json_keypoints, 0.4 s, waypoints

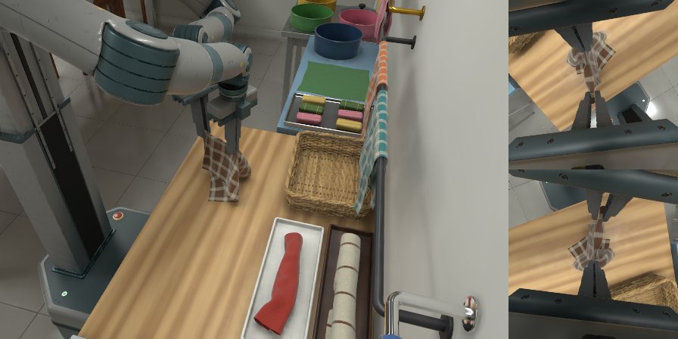R 526 -18 963, -2 4 -100, 46 89 3, 2. L 426 33 963, 7 0 -100, -47 -88 -3, 10. Base. Camera 766 -798 1616, -17 73 -67, 97 25 3
{"right": {"points": [529.0, -23.1, 1082.7, 521.0, -27.6, 962.5, 531.2, -8.2, 963.1]}, "left": {"points": [417.9, 32.6, 1082.4, 419.4, 19.5, 962.2, 433.4, 45.9, 963.2]}, "base": [0.0, 0.0, 0.000]}

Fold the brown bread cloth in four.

{"right": {"points": [546.6, -32.7, 1103.2, 543.3, -27.8, 982.9, 557.3, -13.7, 984.8]}, "left": {"points": [457.1, 55.7, 1103.1, 461.1, 49.8, 982.6, 479.0, 67.8, 985.0]}, "base": [0.0, -0.1, 0.000]}
